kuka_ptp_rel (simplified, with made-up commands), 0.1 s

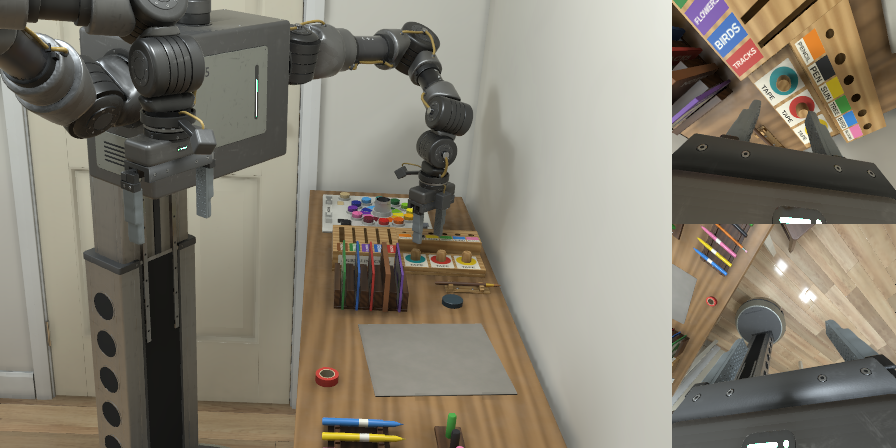R joints 148 53 -123 137 -78 33 167, 360 -348 406, 0 0 -100, 0 -100 0, 110. L joints 78 84 -108 122 -64 -17 113, 298 499 91, 0 0 -100, 19 98 0, 63. Torso joints 819. Base. Camera 1106 -1029 833, -53 75 -39, 81 59 5

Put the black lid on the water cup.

R: PTP_REL {A1 0.08, A2 0.06, A3 0.03, A4 0.14, A5 0.00, A6 0.03, A7 0.10}
L: PTP_REL {A1 2.19, A2 -3.82, A3 -1.91, A4 -0.81, A5 -0.09, A6 0.31, A7 0.80}
